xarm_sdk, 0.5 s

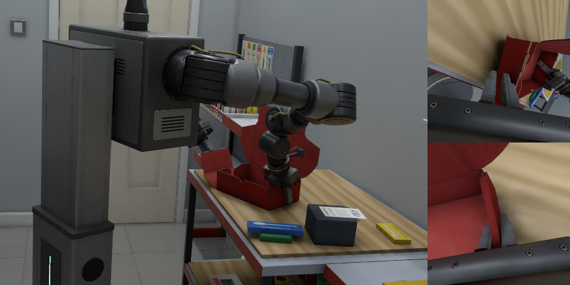R 556 -151 36, 45 1 -89, 2 -100 0, 9. L 534 182 92, 16 -66 -73, 1 -74 67, 11. Base. Camera -794 -1184 599, 68 70 -23, 73 -68 8
right.set_servo_cartesian([556.5, -150.8, 36.3, -179.9, -26.9, 0.9])
right.set_gripper_position(72)
left.set_servo_cartesian([533.9, 182.3, 91.5, 137.3, -6.6, 6.6])
left.set_gripper_position(83)
base.move(0.0, 0.0, 0.0)

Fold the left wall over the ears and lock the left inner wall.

right.set_servo_cartesian([556.8, -151.3, 29.6, -179.9, -28.8, 0.9])
right.set_gripper_position(48)
left.set_servo_cartesian([534.4, 138.7, 100.3, 129.4, -9.6, 12.5])
left.set_gripper_position(647)
